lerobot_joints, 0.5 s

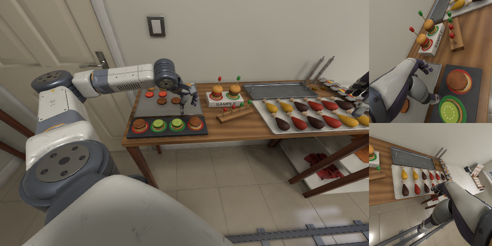R joints 98 34 -66 92 -114 97 -128, 613 -147 264, 0 0 -100, 100 0 0, 96, tips 15 -12 123, 21 106 124, 4 106 125, -13 107 122, -28 104 102. L joints 82 79 -78 126 65 -68 47, 490 318 86, 0 0 -100, -100 6 0, 69, tips 16 -5 125, 24 -88 125, 6 -89 125, -10 -41 63, -22 -40 57. Torso joints 621. Base. Head 38 47. Camera 113 49 473, 54 42 -73, 61 -79 0
{"right_j1.pos": 97.8, "right_j2.pos": 34.2, "right_j3.pos": -66.4, "right_j4.pos": 92.5, "right_j5.pos": -113.7, "right_j6.pos": 96.6, "right_j7.pos": -128.1, "right_grip.pos": 100, "right_thumb_x.pos": 14.9, "right_thumb_y.pos": -12.0, "right_thumb_z.pos": 123.1, "right_index_x.pos": 21.1, "right_index_y.pos": 105.6, "right_index_z.pos": 124.2, "right_middle_x.pos": 3.9, "right_middle_y.pos": 106.3, "right_middle_z.pos": 125.3, "right_ring_x.pos": -12.6, "right_ring_y.pos": 106.7, "right_ring_z.pos": 121.6, "right_little_x.pos": -28.1, "right_little_y.pos": 104.4, "right_little_z.pos": 102.2, "left_j1.pos": 82.5, "left_j2.pos": 79.4, "left_j3.pos": -78.0, "left_j4.pos": 125.7, "left_j5.pos": 65.4, "left_j6.pos": -67.8, "left_j7.pos": 46.7, "left_grip.pos": 72, "left_thumb_x.pos": 15.5, "left_thumb_y.pos": -4.6, "left_thumb_z.pos": 124.8, "left_index_x.pos": 24.2, "left_index_y.pos": -88.2, "left_index_z.pos": 125.3, "left_middle_x.pos": 6.0, "left_middle_y.pos": -88.6, "left_middle_z.pos": 125.3, "left_ring_x.pos": -10.2, "left_ring_y.pos": -41.3, "left_ring_z.pos": 62.6, "left_little_x.pos": -21.9, "left_little_y.pos": -40.2, "left_little_z.pos": 57.0, "t1.pos": 621.2, "forward.pos": 0.0, "left.pos": 0.0, "turn_left.pos": 0.0, "pan.pos": 37.7, "tilt.pos": 46.9}

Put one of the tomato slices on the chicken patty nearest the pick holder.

{"right_j1.pos": 97.8, "right_j2.pos": 34.2, "right_j3.pos": -66.5, "right_j4.pos": 92.5, "right_j5.pos": -113.7, "right_j6.pos": 96.6, "right_j7.pos": -128.1, "right_grip.pos": 100, "right_thumb_x.pos": 14.9, "right_thumb_y.pos": -12.0, "right_thumb_z.pos": 123.1, "right_index_x.pos": 21.1, "right_index_y.pos": 105.6, "right_index_z.pos": 124.3, "right_middle_x.pos": 3.9, "right_middle_y.pos": 106.3, "right_middle_z.pos": 125.3, "right_ring_x.pos": -12.6, "right_ring_y.pos": 106.7, "right_ring_z.pos": 121.6, "right_little_x.pos": -28.2, "right_little_y.pos": 104.3, "right_little_z.pos": 102.2, "left_j1.pos": 79.5, "left_j2.pos": 85.0, "left_j3.pos": -76.2, "left_j4.pos": 107.0, "left_j5.pos": 77.2, "left_j6.pos": -58.5, "left_j7.pos": 21.5, "left_grip.pos": 72, "left_thumb_x.pos": 15.6, "left_thumb_y.pos": -4.2, "left_thumb_z.pos": 124.7, "left_index_x.pos": 24.1, "left_index_y.pos": -88.3, "left_index_z.pos": 125.3, "left_middle_x.pos": 5.9, "left_middle_y.pos": -88.8, "left_middle_z.pos": 125.3, "left_ring_x.pos": -10.2, "left_ring_y.pos": -40.3, "left_ring_z.pos": 65.4, "left_little_x.pos": -20.9, "left_little_y.pos": -39.2, "left_little_z.pos": 59.2, "t1.pos": 621.3, "forward.pos": 0.0, "left.pos": 0.0, "turn_left.pos": 0.0, "pan.pos": 37.7, "tilt.pos": 46.9}
